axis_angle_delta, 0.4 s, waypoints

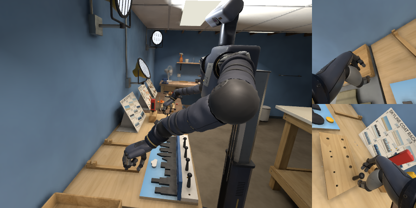R 322 -633 103, 0 0 -100, 87 49 0, 35, tips 15 22 124, 24 72 125, 6 72 125, -10 40 66, -21 39 60. L 443 317 183, 11 2 -99, -98 -18 -11, 19, tips 15 -23 124, 16 -70 125, 6 -43 74, -10 -40 66, -22 -39 60. Base. Camera 310 877 614, 8 -96 -27, -100 -9 4

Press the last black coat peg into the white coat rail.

right position: 0.0 0.0 -0.1; rotation: -0.97 -0.15 -0.21 0.1; gripper: 2.7; thumb: 0.0 0.4 0.0; index: 0.0 -0.5 0.0; middle: 0.0 -0.5 0.0; ring: 0.0 0.0 0.0; little: 0.0 0.0 0.0
left position: 0.0 0.0 0.0; rotation: 0.30 0.58 -0.75 0.6; gripper: 1.9; thumb: 0.0 0.1 0.0; index: -0.1 0.1 0.0; middle: 0.0 0.0 0.0; ring: 0.0 0.0 0.0; little: 0.0 0.0 0.0
base: 0.0 0.0 -0.1
